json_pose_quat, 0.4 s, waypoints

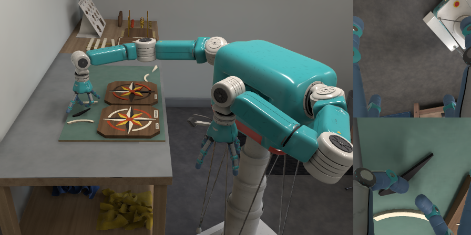R 548 -550 44, 2 2 -100, -41 91 1, 15, tips 0 -14 111, 94 0 111, 0 14 111, -93 0 111. L 405 206 199, 0 0 -100, 0 -100 0, 126, tips 0 73 123, 73 0 123, 0 -73 123, -73 0 123. Base. Camera 972 802 793, -49 -71 -50, -84 54 5
{"right": {"position": [0.548, -0.550, 0.044], "rotation": [0.011, -0.212, 0.977, 0.007], "gripper": 0.015, "thumb": [0.000, -0.014, 0.111], "index": [0.094, 0.000, 0.111], "middle": [0.000, 0.014, 0.111], "ring": [-0.093, 0.000, 0.111]}, "left": {"position": [0.405, 0.206, 0.199], "rotation": [0.000, -1.000, 0.000, 0.000], "gripper": 0.126, "thumb": [0.000, 0.073, 0.123], "index": [0.073, 0.000, 0.123], "middle": [0.000, -0.073, 0.123], "ring": [-0.073, 0.000, 0.123]}, "base": [0.000, 0.000, 0.000]}

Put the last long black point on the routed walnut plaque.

{"right": {"position": [0.565, -0.547, 0.026], "rotation": [0.010, -0.216, 0.976, 0.006], "index": [0.096, 0.000, 0.108], "middle": [0.000, 0.015, 0.111], "ring": [-0.095, 0.000, 0.109]}}
